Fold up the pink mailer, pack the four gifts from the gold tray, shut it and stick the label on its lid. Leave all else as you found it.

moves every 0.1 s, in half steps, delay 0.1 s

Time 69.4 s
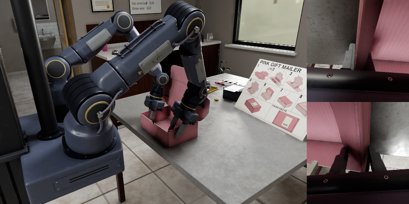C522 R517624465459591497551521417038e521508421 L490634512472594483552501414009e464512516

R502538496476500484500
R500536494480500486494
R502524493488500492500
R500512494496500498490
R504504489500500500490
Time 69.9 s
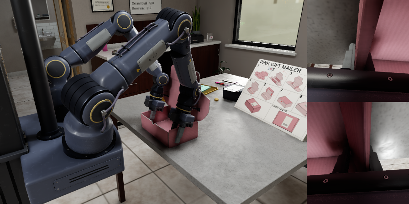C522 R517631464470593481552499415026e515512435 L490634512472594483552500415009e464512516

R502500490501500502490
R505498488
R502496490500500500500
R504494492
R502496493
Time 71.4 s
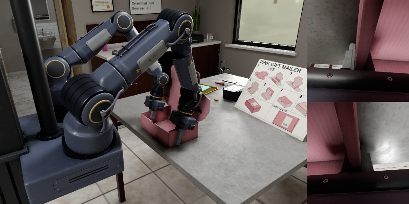C522 R519633462472594483552500415009e515512434 L490634511472594483552500415009e464513516

R495524497
R495526497
R495526497
hold
R493518495
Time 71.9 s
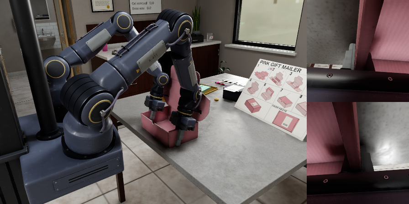C522 R519634462473595483552499415009e515512435 L490634511472594483552500415009e464513516

R493508495
R493502495
hold
hold
hold
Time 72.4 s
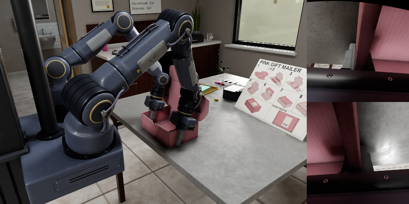C522 R519634462473595483552500415009e515512434 L490633511471594482552500415009e464513516

R495490497 L496490498
R499478498 L502478499
R517478504497500505500 L517478501
R532490510498498504500 L531490505498498501500
R542500512 L541498508
R542500512500498500500 L539500509500498500500
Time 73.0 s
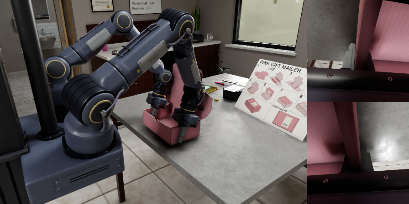C522 R522631462470593481553500415009e516512433 L493630512469593481552500415009e464513516

R525500508 L524500503
L508498501
hold
hold
B501500500
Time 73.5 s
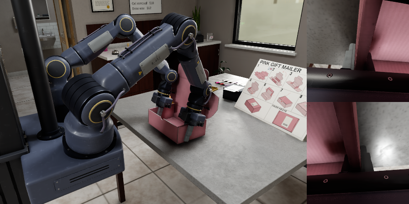C522 R528631464470593481553500415009e518515434 L498630513469593481553500415009e466516516

B506502498
B516506495
B528512492
R500500503 B540516489
B549520486
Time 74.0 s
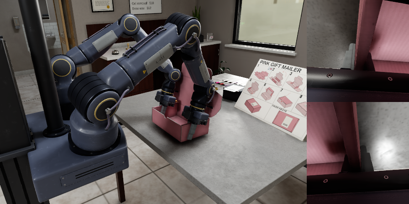C522 R534631469470594482552500414009e522516438 L505630518469593482552501414009e471516520

B557522484
B561524483
R497498500 B564525482
B562524482
B560523483
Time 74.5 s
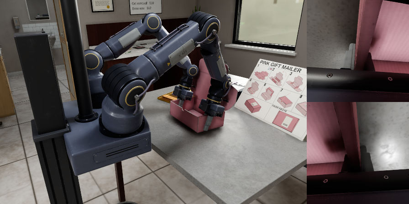C522 R556631488469593483547500412009e541515456 L530631539468593483547500411009e495516542

B557522484
B549519486
B541516488
B529512492
B517507495
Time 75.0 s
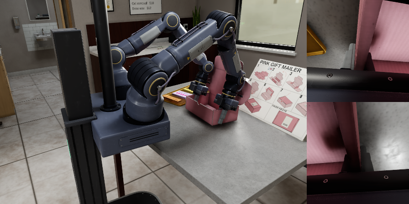C522 R575631503468593485542500409009e560515473 L552630555467593485542500409009e519515560

hold
hold
hold
L502500499
hold
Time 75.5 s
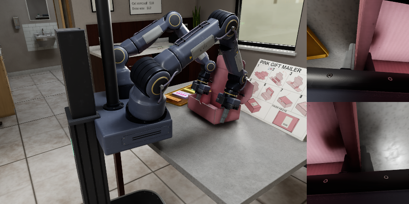C522 R577631504468594485542500409009e563515475 L554630556467593485541500409009e522515563

hold
hold
R499508498 L499508498
R499518498 L499518498
R499518498 L499518498
R497512500500500500521 L500510500500500500521
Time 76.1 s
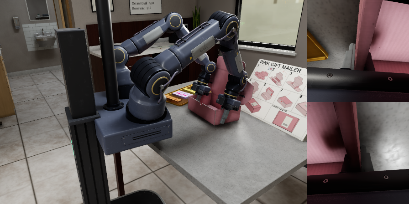C522 R577632504468593485542500409009e563516475 L554632556467593485541500409009e523517563

R497510500 L497508500
hold
hold
hold
hold
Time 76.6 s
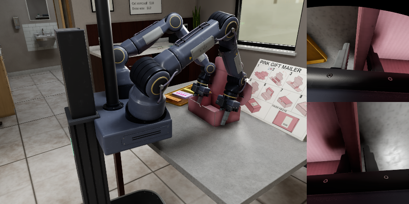C522 R577634504470594486542500409027e563517476 L554633556468594486541500409030e523517563

hold
hold
R499498498 L497496500
R499462498 L498460501
R499420498 L498418501500500503540
R498392494 L494390505500500503540
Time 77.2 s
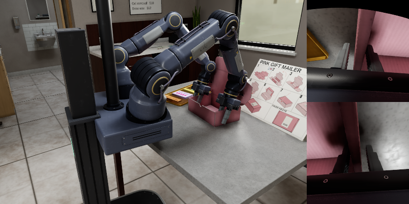C522 R578629504469594486542500409030e563515475 L555628557467593485542500409030e523516563

R499392490498498501505 L487394516498500501540
R506416482503486500500 L472426553500500500540
R514444473506474498500 L455466593500500500540
R519464463509466498500 L445488617501500502540
R519474463509462498500 L447498621
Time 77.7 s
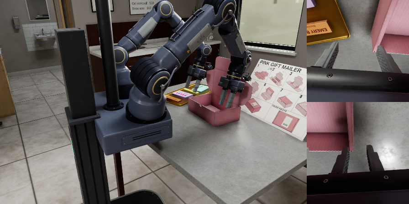C522 R580608500471594484552502415035e556501467 L548610570467593485542500409080e511502567

R520478459509460498500 L464502622503496497500
R522480458509460495500 L489506620507492489500
R522482458509460495500 L527510616517482477500
R522482458510460497500 L561514609527472467500
R523480459510460497500 L585518604530468461500
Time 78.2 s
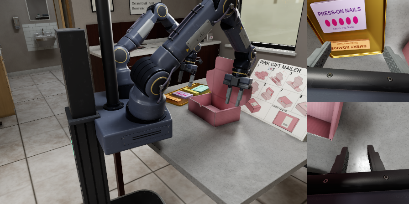C522 R585603490480597483579506439035e555496458 L546612601478597490550502413100e505504579

R523480457509460495500 L596518604530468459500
R522480461509460495500 L598516603530468459500
R522480458510460497500 L591514598529468460500
R522480458510460497500 L560508562519478473500
R520480459509462498500 L525502521508492488500
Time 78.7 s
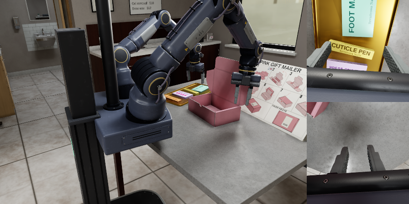C522 R592598479488598487595507471035e553492447 L569616627511598513572501431100e508512582

R520480459509460495500 L506498500
R522480461509460495500
R522480461510460497500
R522480458510460497500
R520480459510460497500
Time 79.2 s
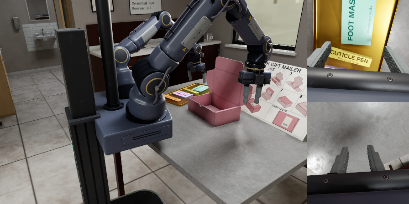C522 R598593469495600492600505507035e549489436 L571616628514598515573500432100e509514583

R520480459509460495500
R522478461509460495500
R520480465507462496500
R513486476506476498500
hold
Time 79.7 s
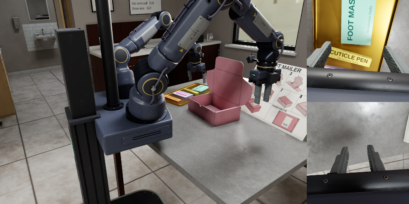C522 R603588459500600499591500540035e546488426 L571616628514598515573500432100e509514582

hold
R497500500500500500500
R497500500
L500502503
R497498500 L513526518
L524554535
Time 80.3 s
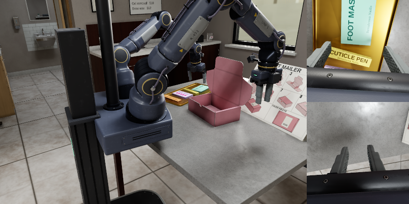C522 R603588459500600500591500542035e546488425 L571616628514598516573500432100e509514583

L525566536
L520560527
L512548514
L504542505500500500477
L498522501
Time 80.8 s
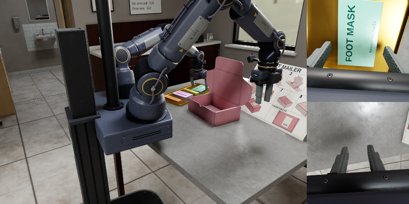C522 R603588459500600500591500542035e545488425 L576631635513598515574500432100e515531587

L497508500
hold
hold
hold
hold
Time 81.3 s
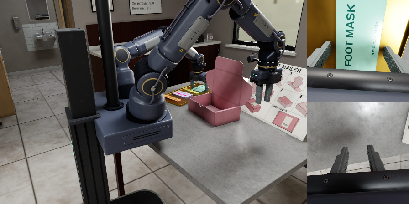C522 R603588459500600500591500542035e545488425 L576634635513598515574501432098e515534587

hold
L499492498
L499466498
L499436498
L493410495
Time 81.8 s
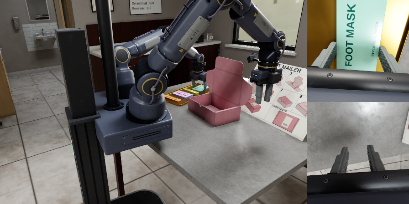C522 R603588459500600500591500542035e545488425 L576632635513598515574501432079e515532587

L490398488500496500500
L479416476500482500500
L467444465500468500500
L456472454500456500500
L452486446500450500500
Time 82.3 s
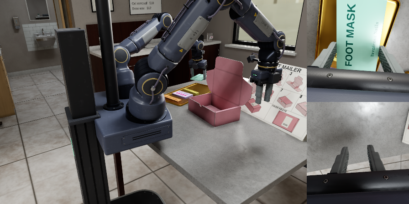C522 R603588459500600500591500542035e545488425 L573611631512598517581500441079e510514582

L447494440500446500500
L447498440500446500500
L445498439500446500500
L444498437500446500500
L445498439500446500500
